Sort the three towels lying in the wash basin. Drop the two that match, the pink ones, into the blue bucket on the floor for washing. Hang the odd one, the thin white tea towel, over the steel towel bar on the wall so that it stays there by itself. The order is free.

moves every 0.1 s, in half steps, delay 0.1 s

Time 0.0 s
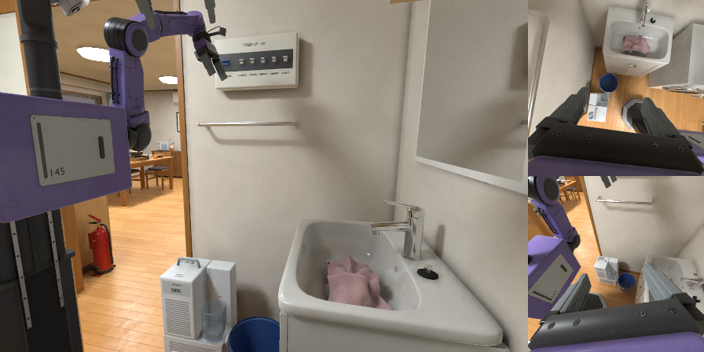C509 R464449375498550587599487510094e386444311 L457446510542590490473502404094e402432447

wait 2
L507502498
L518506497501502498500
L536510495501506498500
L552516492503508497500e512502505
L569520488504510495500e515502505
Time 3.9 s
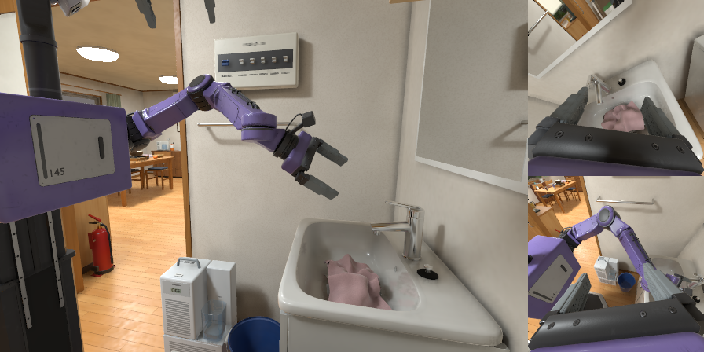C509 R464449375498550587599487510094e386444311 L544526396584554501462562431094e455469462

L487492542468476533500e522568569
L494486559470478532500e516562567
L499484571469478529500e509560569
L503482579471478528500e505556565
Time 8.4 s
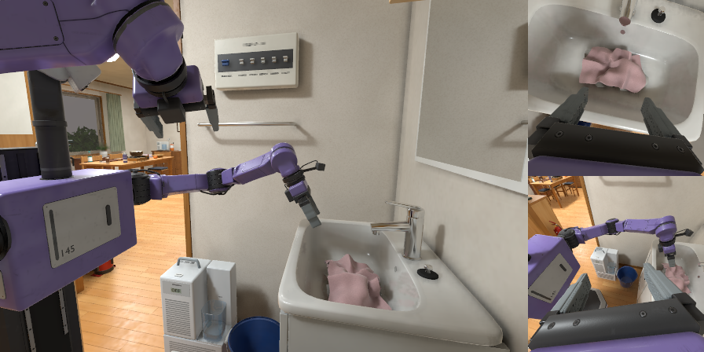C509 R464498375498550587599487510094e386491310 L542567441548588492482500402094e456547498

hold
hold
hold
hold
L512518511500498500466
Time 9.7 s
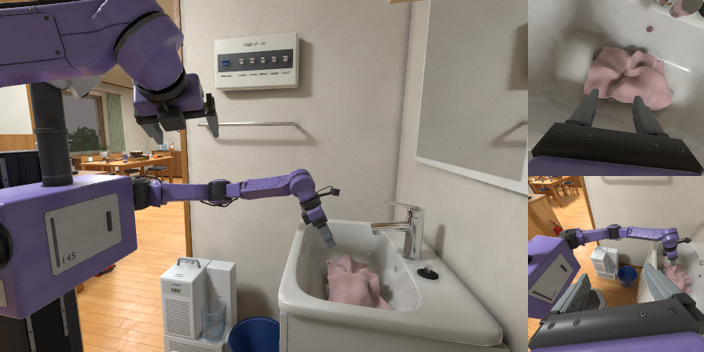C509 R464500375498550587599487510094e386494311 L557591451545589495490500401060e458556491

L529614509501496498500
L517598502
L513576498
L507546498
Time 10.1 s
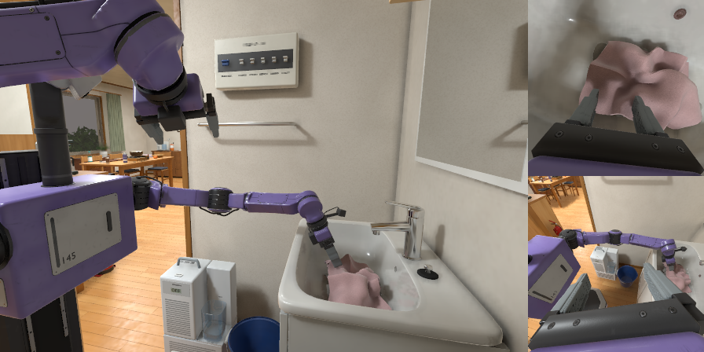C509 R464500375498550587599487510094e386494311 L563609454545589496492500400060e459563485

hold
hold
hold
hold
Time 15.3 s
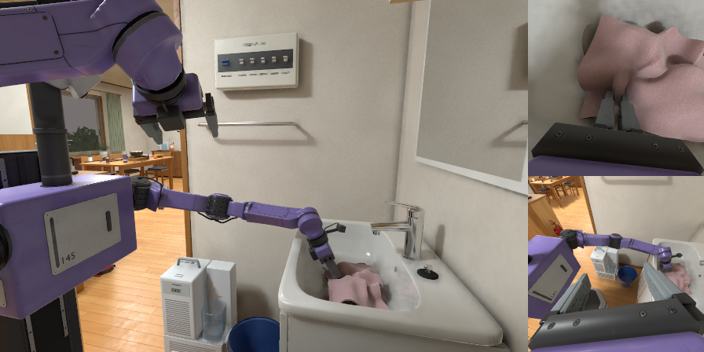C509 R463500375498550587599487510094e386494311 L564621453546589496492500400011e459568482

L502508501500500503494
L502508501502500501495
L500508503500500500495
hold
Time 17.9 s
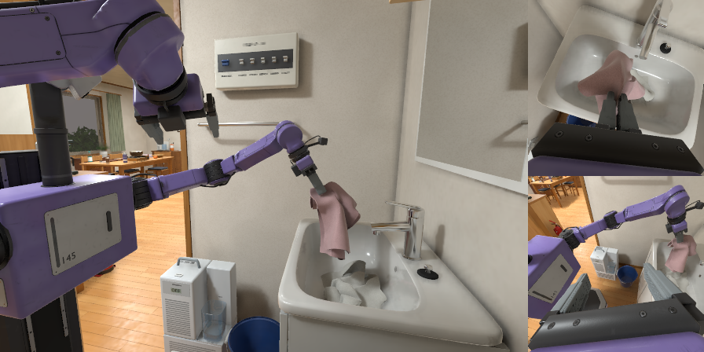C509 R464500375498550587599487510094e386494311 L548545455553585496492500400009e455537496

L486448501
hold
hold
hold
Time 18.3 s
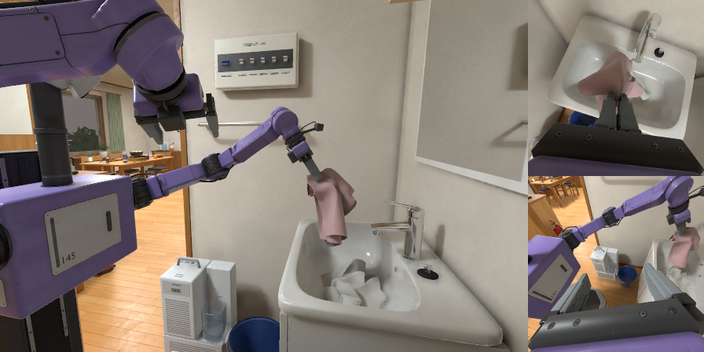C509 R464500375498550587599487510094e386494311 L546536455554584496492501400009e454531495

hold
hold
hold
hold
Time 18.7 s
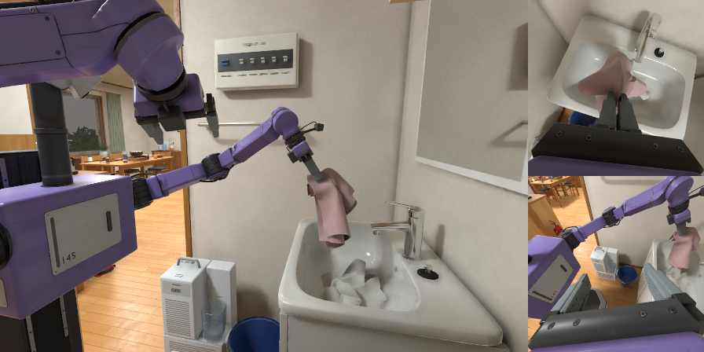C509 R464500375498550587599487510094e386494311 L546536455554584496492501400009e454531495

hold
hold
L500498500
hold
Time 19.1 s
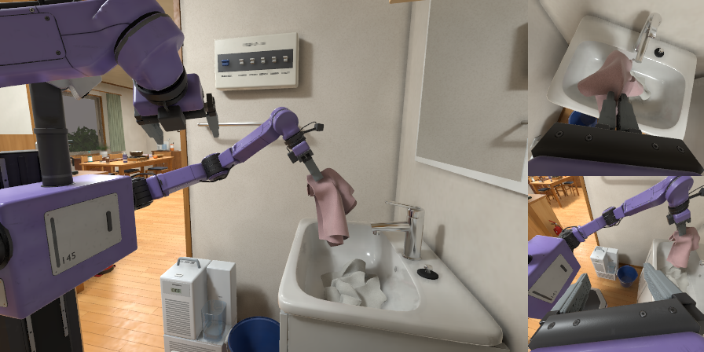C509 R464500375498550587599487510094e386494311 L546536455554584496492501400009e454531495

hold
hold
hold
hold
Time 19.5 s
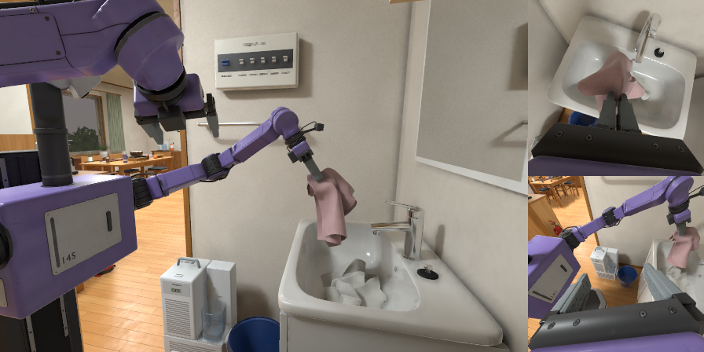C509 R464500375498550587599487510094e386494311 L546536455554584496492501400009e454531495

hold
hold
hold
hold
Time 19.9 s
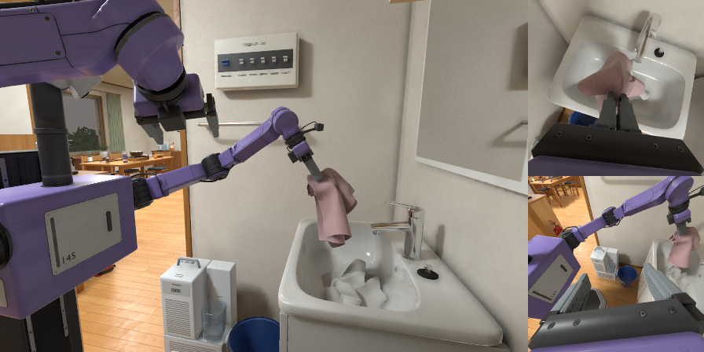C509 R464500375498550587599487510094e386494311 L546536455554584496492501400009e454531495

hold
hold
hold
hold
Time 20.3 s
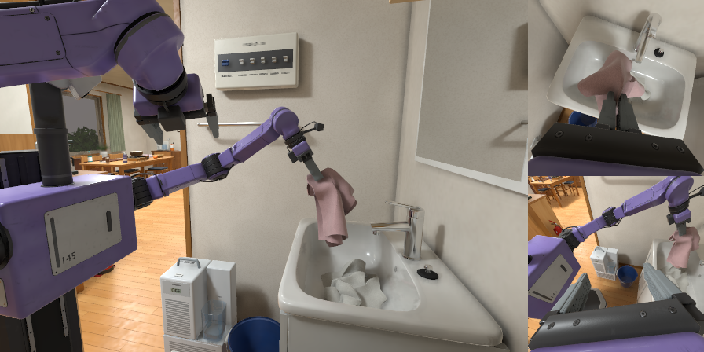C509 R464500375498550587599487510094e386494311 L546536455554584496492501400009e454531495

hold
hold
hold
hold
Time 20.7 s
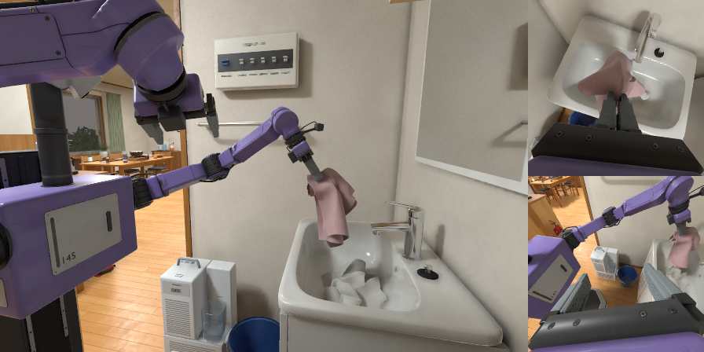C509 R464500375498550587599487510094e386494311 L546536455554584496492501400009e454531495

hold
L483498517500496500500
L464496535500492500500
L436492564499486502500e469514569
L415490585499480504500
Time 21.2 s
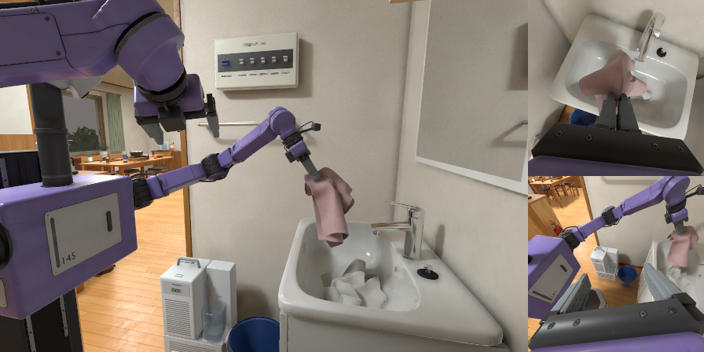C509 R464500374498550587599487510094e386494311 L543536458554584498495501400009e453532498

L401490599499476507500
L397492604499474507500
L395504602498474509500
L396518601498474509500
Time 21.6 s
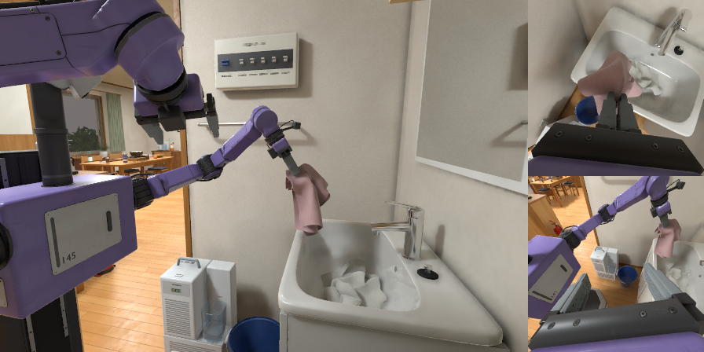C509 R464500375497550587599487510094e386494311 L527535474552585504507500400009e444534512

L400544596499474510500
L407566592501476508500
L419588581499480507500
L428604570499482507500
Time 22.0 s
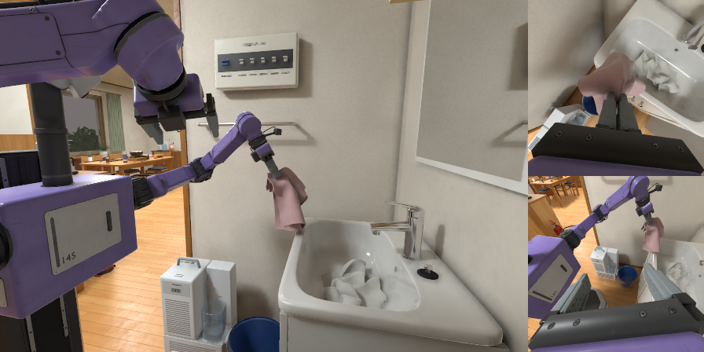C509 R464500375498550587599487510094e386494311 L512541489548587510521500402009e432538526

L435616563498482506500
L439620558498482506500
L441622555498484506500
L444624552498484506500
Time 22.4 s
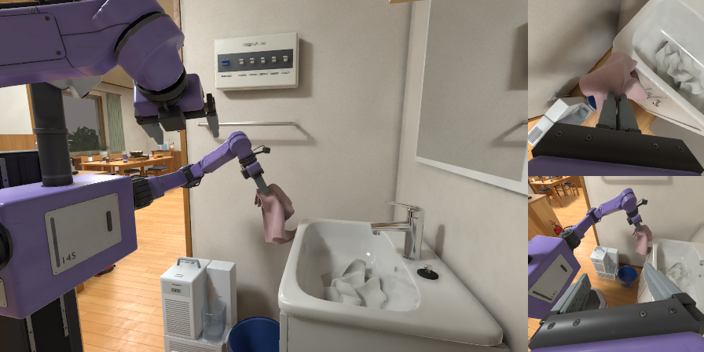C509 R464500375497550587599487510094e386494311 L501560500544588514530500405008e417547535

L450626549499484504500
L453628544499484504500
L457630540499484504500e426518512
L463632534499486504500e438510507
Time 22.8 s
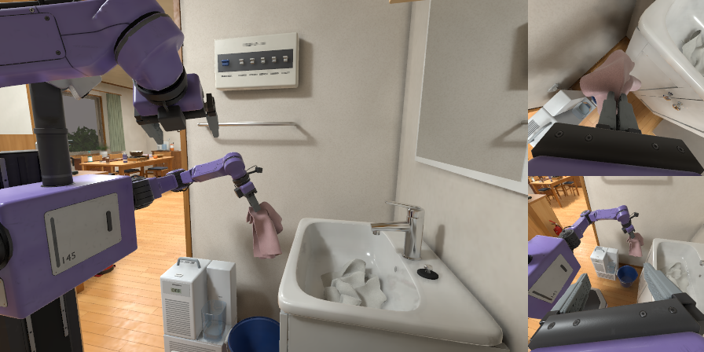C509 R464500375498550587599487510094e386494311 L493581508541590517538500408008e402552540

L468636528
L475638523
L480640517
L485640514
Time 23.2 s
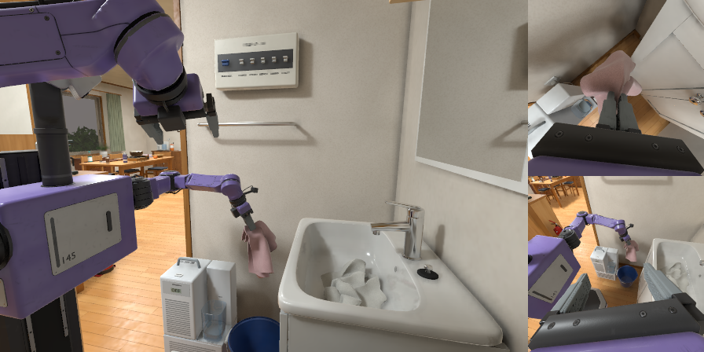C509 R464500375498550587599487510094e386494311 L488604513538591519543501410008e393554540

L491642508
L496642505
L497642500
L500642500
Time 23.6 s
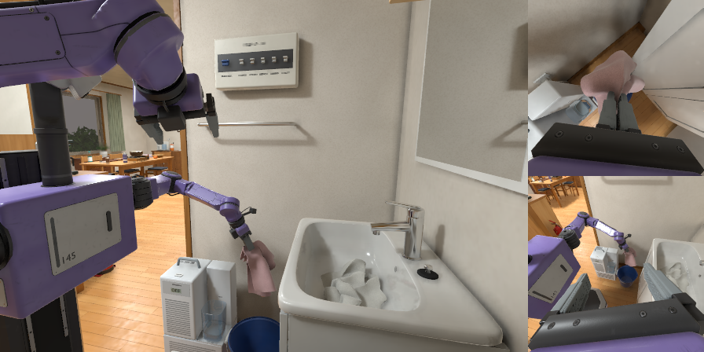C509 R464500375498550587599487510094e386494311 L487627514538591519543500410008e393555540

L500642500
L500642500
L500640500
L500640500
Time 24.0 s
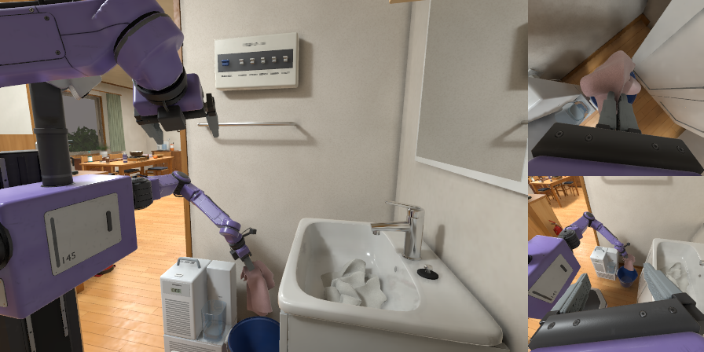C509 R464500375498550587599487510094e386494311 L487651514538591519543500410008e402556539

L500642500
L502642501e609532451
L503642500
L501638498
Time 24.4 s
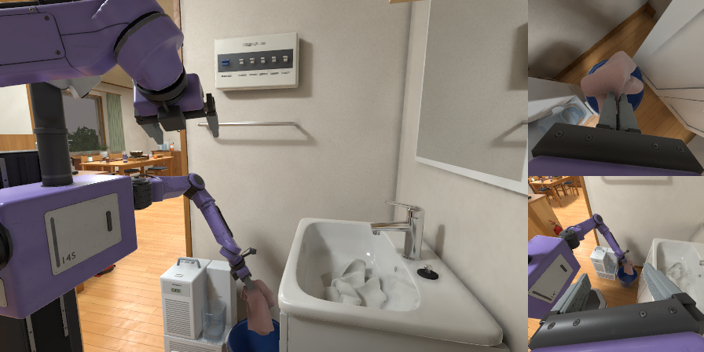C509 R464500375498550587599487510094e386494311 L486674515538591519543501410008e420558534

L501618496
L501592496
L503554497
L501526498
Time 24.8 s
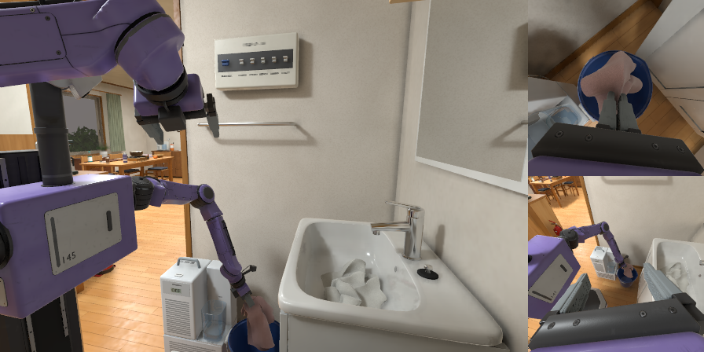C509 R464500375498550587599487510094e386494310 L486694515538591518543500410008e432568524

hold
L501500498
hold
L501498498500498500500
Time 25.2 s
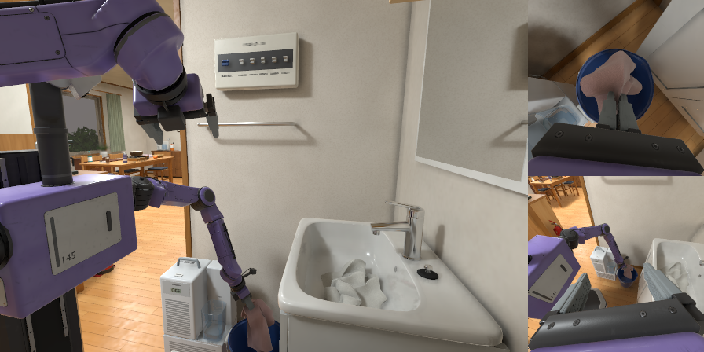C509 R464500375498550587599487510094e386494311 L486696514538590518543500410008e433570523

hold
hold
hold
hold
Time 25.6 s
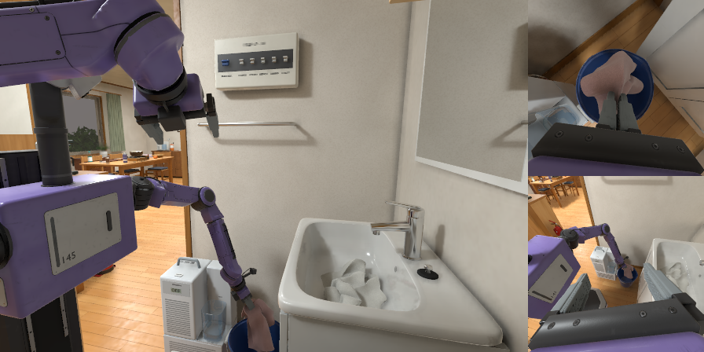C509 R464500375498550587599487510094e386494311 L487696514538591519543500410008e434570522

hold
hold
hold
hold
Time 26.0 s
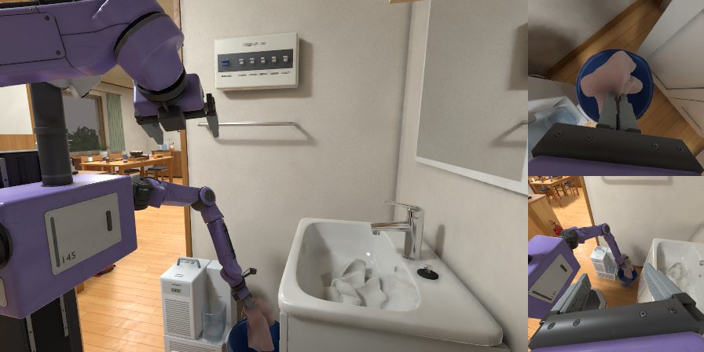C509 R464500375498550587599487510094e386494311 L487695514538591519543500410008e434570522

hold
hold
L500500500500500500540
L500500500500500500540
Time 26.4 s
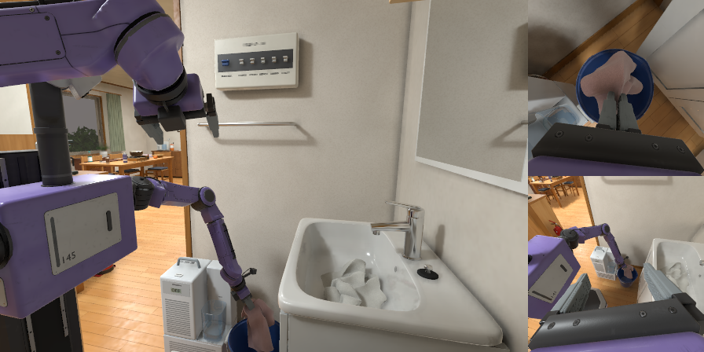C509 R464500375498550587599487510094e386494311 L487696514538591519543500410010e434570522

L500500500500500500537
hold
hold
hold
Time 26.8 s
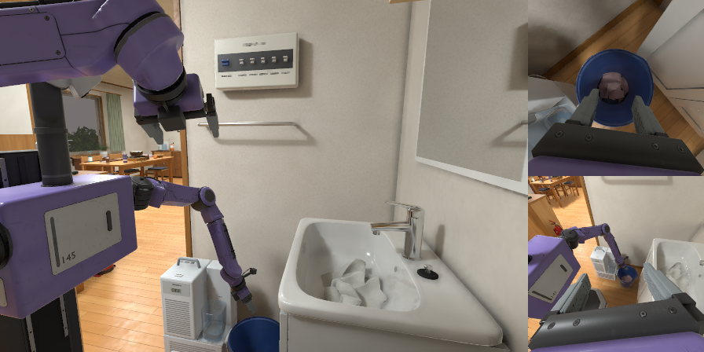C509 R464500375498550587599487510094e386494311 L487696514538591519543500410060e434570522

hold
hold
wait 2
L501478498
L500450497
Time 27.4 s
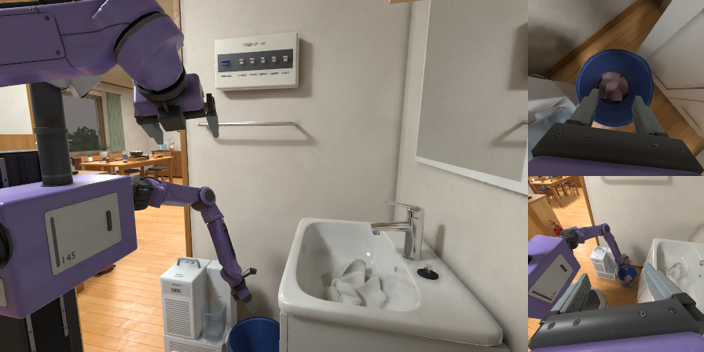C509 R464500375498550587599487510094e386494311 L487696514538591519543500410060e434570522

L501412496498502499500
L501386493498504499500
L502368491
L502362491500504500500
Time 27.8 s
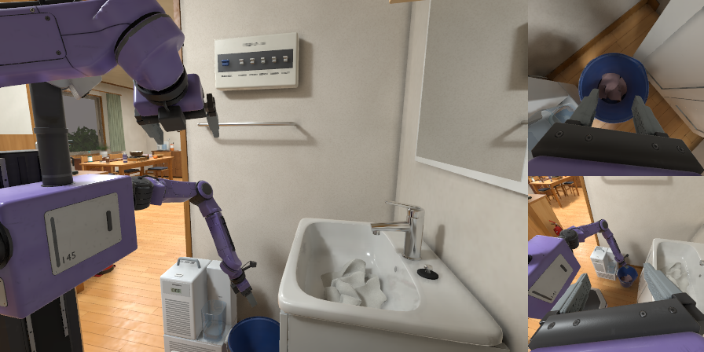C509 R464500375498550587599487510094e386494310 L487684514539590518543500410060e429563528

L502360491500504500500
L502360491500504500500
L504360490500504500500
L501360490500504500500
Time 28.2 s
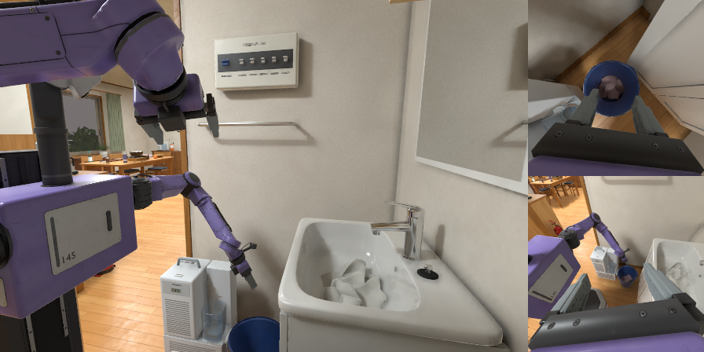C509 R464500375497550587599487510094e386494310 L487661512540590517541500409060e412556537

L502358491500504500500
L502358491501504498500
L505358491501504498500
L506360490500504500500
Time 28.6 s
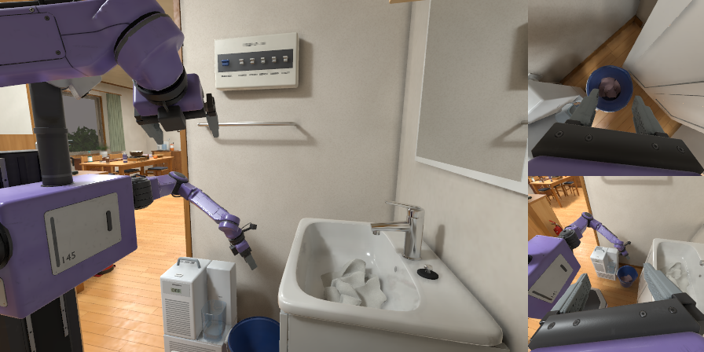C509 R464500375498550587599487510094e386494310 L487638511540590516539499408060e398556540

L512360486500504500500e486492501
L519362482500504500500
L529364475500506500500
L539368468500508500500
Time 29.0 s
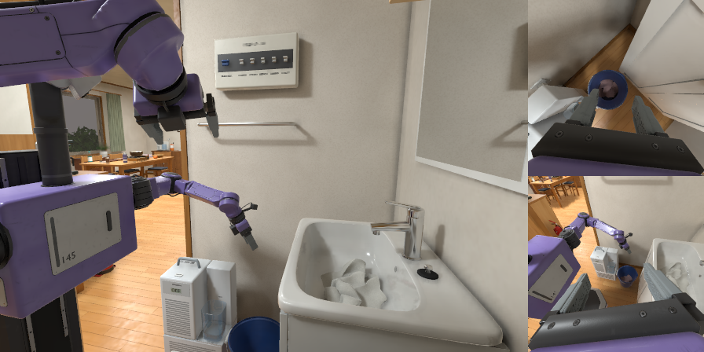C509 R464500375498550587599487510094e386494311 L489615509541590515536499407060e393556540

L551372460501514498500
L560380452501516498500
L570388447501518498500
L577394442501518498500
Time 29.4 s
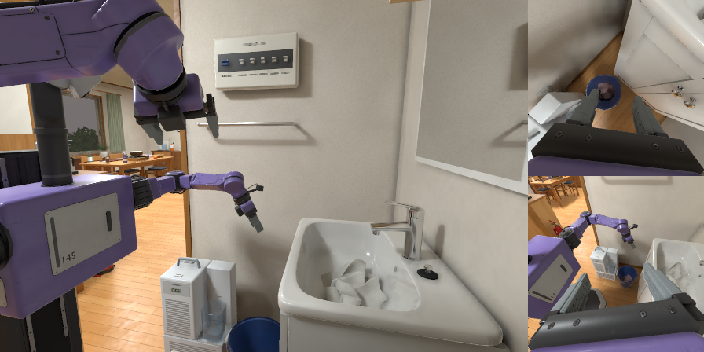C509 R464500375498550587599487510094e386494311 L496594503543589513530499405060e402553540

L582400439500520497500
L585404436501520496500
L590414433501520496500
L594424428501520496500
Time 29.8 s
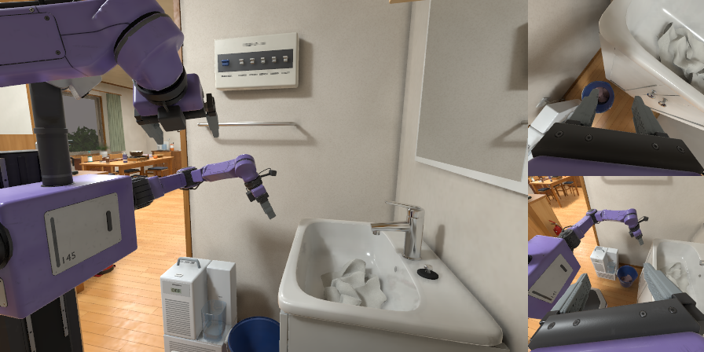C509 R464500375498550587599487510094e386494311 L509578493545589508520499402060e417548535

L601442421500520497500e599468435
L606462415500520497500e596470427
L609486412500518497500e595480418
L609506412500518497500
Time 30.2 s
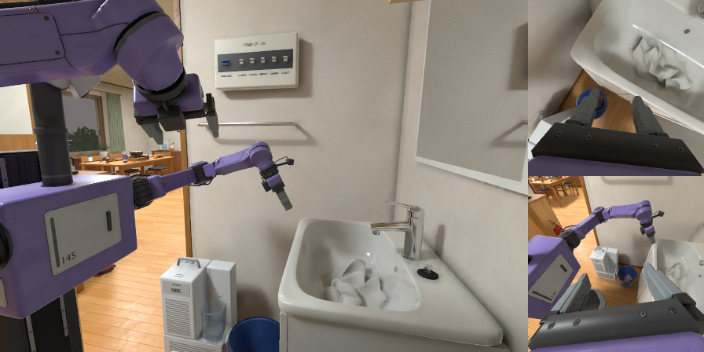C509 R464500375498550587599487510094e386494311 L525567481546589504508500400060e434542525

L606522412500516497500
L604536411501516498500
L604542411500514497500
L602544414500514497500
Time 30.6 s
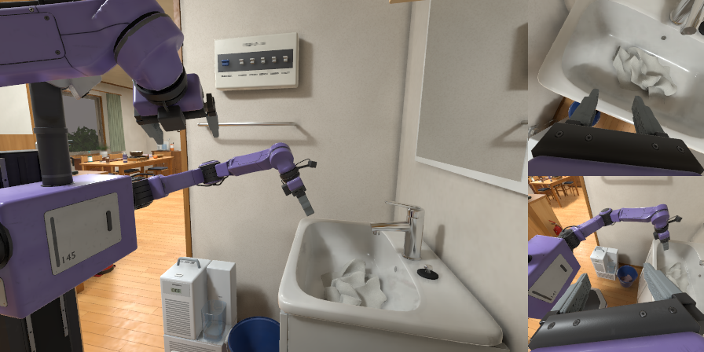C509 R464500375498550587599487510094e386494310 L543568466546589499499500400060e448539510

L587538427500512497500
L568530443500510497500
L542518467
hold
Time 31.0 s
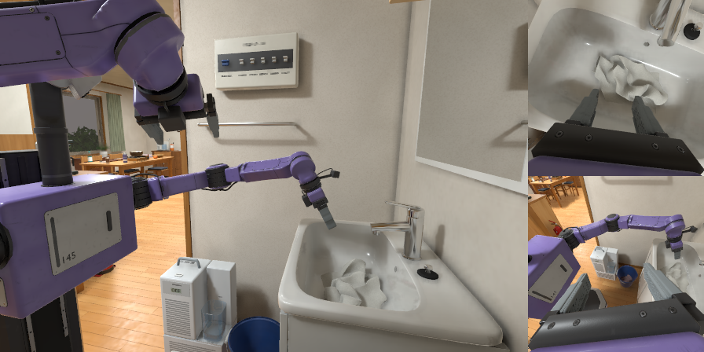C509 R464500375498550587599487510094e386494310 L558575453546589496491500400060e458541491

L507504498
hold
hold
hold
